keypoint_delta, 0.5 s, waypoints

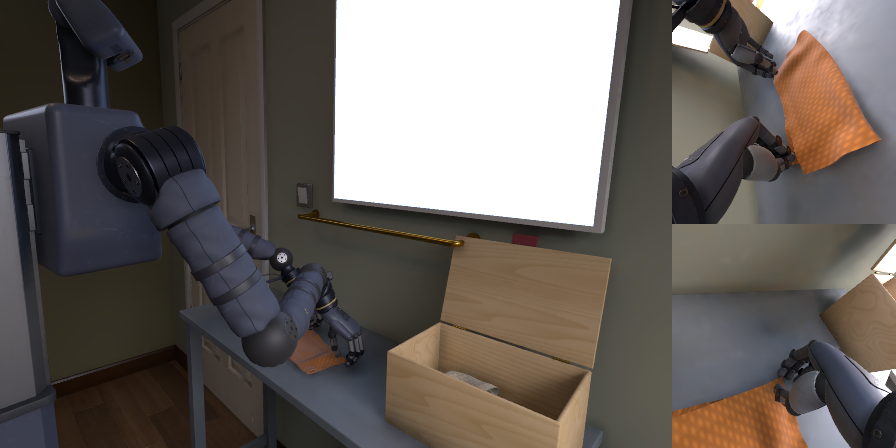R 22 488 929, -13 99 8, 96 15 -23, 13, tips 16 38 121, 21 64 124, 5 67 124, -13 67 122, -27 69 110. L -68 489 1116, 18 95 27, -70 -7 72, 0, tips 13 -45 123, 22 -48 125, 4 -50 125, -13 -47 122, -28 -49 109. Camera 506, 0 15 99, 100 -1 0

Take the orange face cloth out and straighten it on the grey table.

R495500501495500502503501500t499495503i500500501m500497500r500494500l500495500 L500503500500500500500500500t503483492i498511496m501505497r500500500l500500500
